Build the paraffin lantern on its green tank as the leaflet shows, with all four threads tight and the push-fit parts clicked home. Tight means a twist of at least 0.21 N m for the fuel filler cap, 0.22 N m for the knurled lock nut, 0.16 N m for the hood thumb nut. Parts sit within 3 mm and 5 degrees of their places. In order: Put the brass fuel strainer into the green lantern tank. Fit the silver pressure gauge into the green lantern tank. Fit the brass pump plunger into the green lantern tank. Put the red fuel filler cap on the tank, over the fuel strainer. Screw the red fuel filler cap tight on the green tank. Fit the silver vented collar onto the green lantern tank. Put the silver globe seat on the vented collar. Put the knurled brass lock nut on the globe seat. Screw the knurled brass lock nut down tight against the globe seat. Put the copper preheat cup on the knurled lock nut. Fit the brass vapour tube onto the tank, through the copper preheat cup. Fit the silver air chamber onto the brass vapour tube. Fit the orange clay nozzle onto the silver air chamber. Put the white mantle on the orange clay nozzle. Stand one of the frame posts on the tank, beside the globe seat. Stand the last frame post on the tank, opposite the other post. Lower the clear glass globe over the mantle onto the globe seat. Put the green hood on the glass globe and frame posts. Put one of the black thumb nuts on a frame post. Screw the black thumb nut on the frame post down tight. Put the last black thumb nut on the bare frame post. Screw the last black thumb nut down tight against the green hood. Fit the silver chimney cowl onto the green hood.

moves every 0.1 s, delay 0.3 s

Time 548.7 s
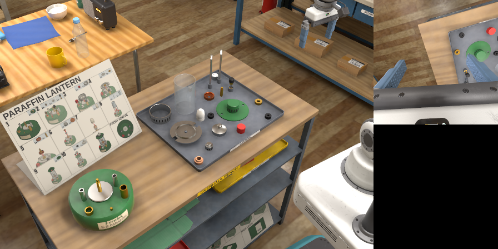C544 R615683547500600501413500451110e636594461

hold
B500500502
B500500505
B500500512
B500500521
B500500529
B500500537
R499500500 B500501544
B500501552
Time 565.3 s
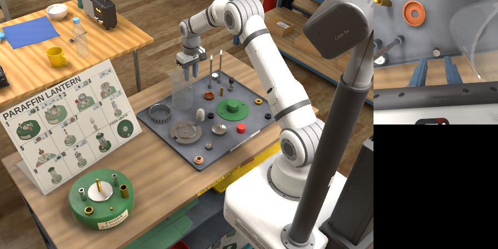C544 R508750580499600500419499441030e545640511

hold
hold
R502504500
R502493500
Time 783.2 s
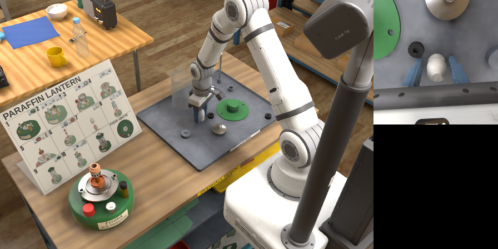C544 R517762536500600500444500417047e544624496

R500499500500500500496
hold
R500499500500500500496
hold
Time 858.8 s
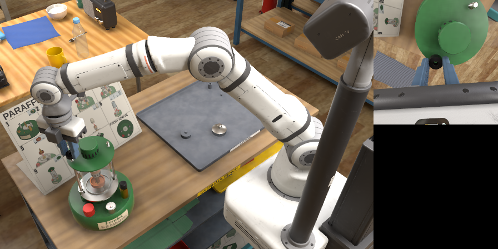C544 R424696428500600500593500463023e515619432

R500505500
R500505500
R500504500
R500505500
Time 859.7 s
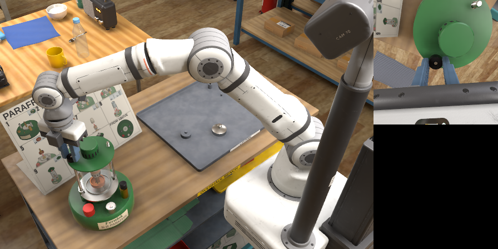C544 R424698428500600500593500463023e515620432

R500506500501556499500
R500506501500557500500
R500506500500557500500
R500506500501557499500
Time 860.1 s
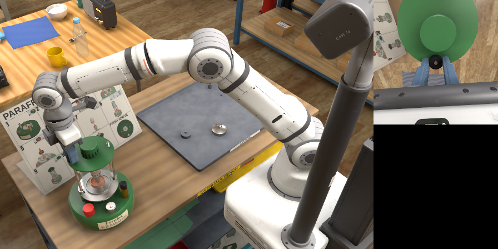C544 R424698428500600500547500412023e515620432

R500506500501556499500
R500506501500556499500
R500506501500557500500
R500506500501557499500
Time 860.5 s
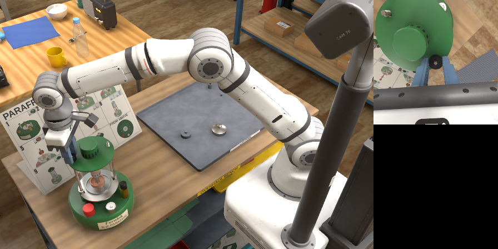C544 R424699428500600500469500405023e515620432

R500506500501557499500
R500506500501557499500
R500506500501557500500
R500506500501556499500
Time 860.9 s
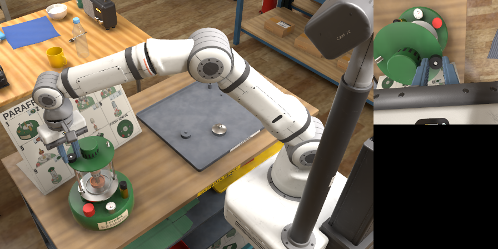C544 R424699428500600500410500457023e515620432

R500506500500556499500
R500506500500557499500
R500506500501557500500
R500506500501557499500
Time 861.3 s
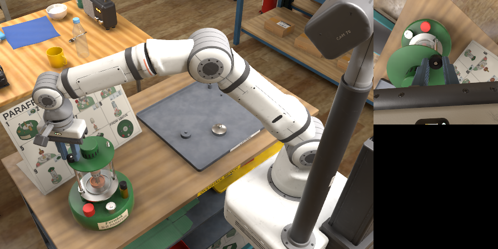C544 R424699428500600500407500536023e515620432

R500506500500553499510
R500506500500534499506
hold
R500503500500503500500
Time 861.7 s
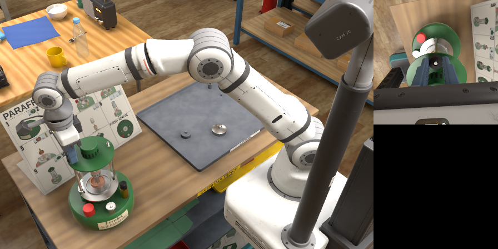C544 R424699428500600500460500592023e515620432

R501499500500497500500
R501498501500477500500
R500500500500456500500
R500499500499445500500
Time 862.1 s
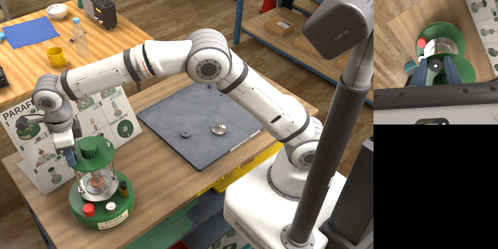C544 R424700428500600500470500595029e515620432

R500498500499443500500
R500499500499443500500
R500500500499443500500
R500499500499443500500
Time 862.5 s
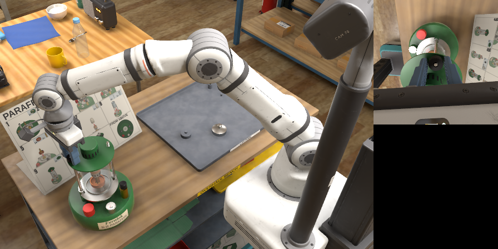C544 R424700428501600500415500552029e514620432

R500498500499443500500
R500499500499443500500
R500499500499443500500
R500499500500443501500
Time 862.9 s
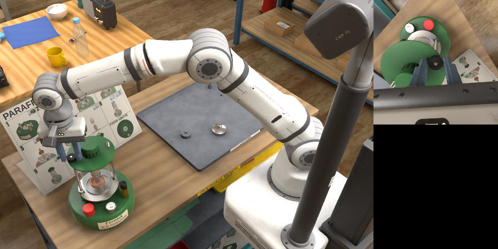C544 R424699428501600500404501473029e514620432

R500499500500443501500
R501500500499442500500
R501500500499442499500
R500500500500443500500
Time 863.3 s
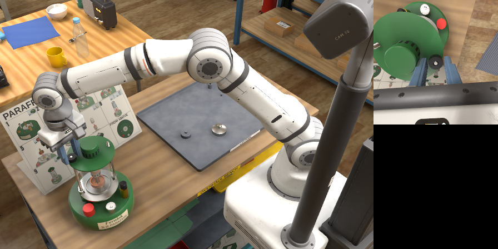C544 R424699428500600500455500411029e515620432

R500500500500443500500
R500500500499443500500
R500500500499443500500
R500500500499443500500
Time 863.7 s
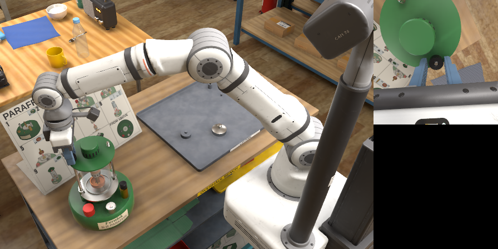C544 R424699428500600500536500407029e515620432

R500500499500443500500
R500500500500443500500
R500500500499443500500
R500499500499443500500
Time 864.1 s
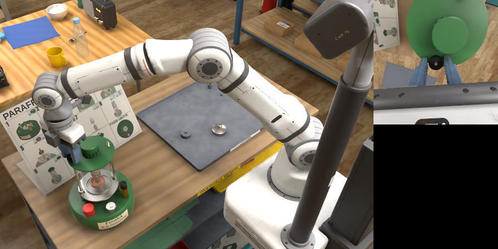C544 R424699428501600500596499473029e515620432

R500500500499443501500
R500500500499443501500
R501500500499443500500
R500499500500442500500
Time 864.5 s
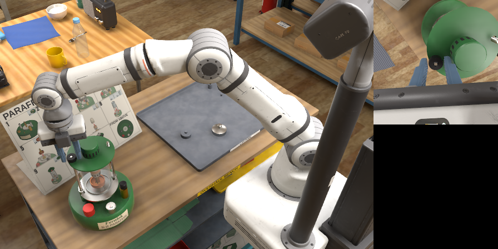C544 R424699428500600500585500552029e515620432

R500500500500446500500
R500500500500466500500
R501500500500487500500
hold
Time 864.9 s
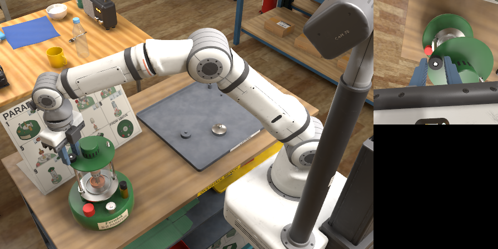C544 R424699428500600500524500597029e515620432

R500500500500500500470
hold
hold
hold
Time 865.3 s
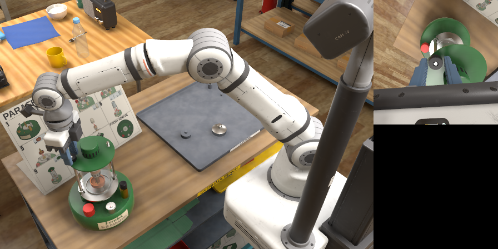C544 R424699428500600501519499598029e515620432

hold
hold
R500499500500523500500
R500499500500546500500
R500499500500557500500
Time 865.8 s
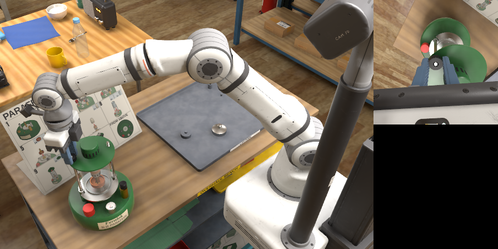C544 R424699428500600500519499598024e515620432

R500499500501557500500
R500499500501557500500
R500499500501557500500
R500499500501557500500
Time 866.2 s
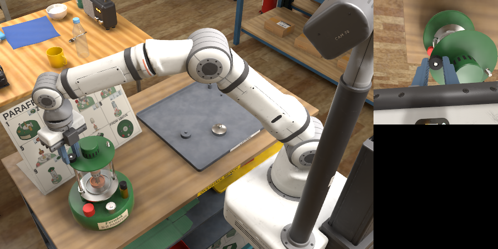C544 R424699428501600500580500560024e515620432

R500499500501557500500
R500499500501558500500
R500499500501558500500
R500499500501557500500
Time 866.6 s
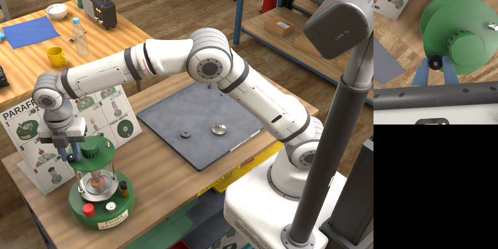C544 R424699428500600500596500472024e515620432

R500499500501557500500
R500499500501557500500
R500500500501557500500
R500500500501557500500
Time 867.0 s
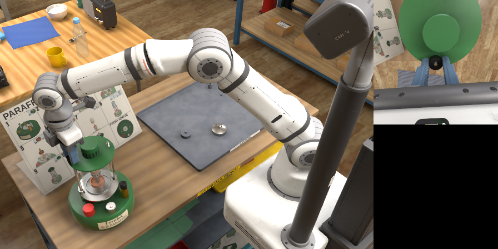C544 R424699428500600500553500415024e515620432

R500500500501558500500
R500499500501558500500
R500499501501557500500
R500499501501557500500
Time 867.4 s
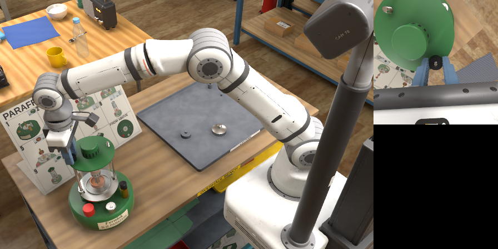C544 R424699428500600500473500404024e515620432

R500500500501557500500
R500500500501557499500
R500500500501557499500
R500500501501557499500
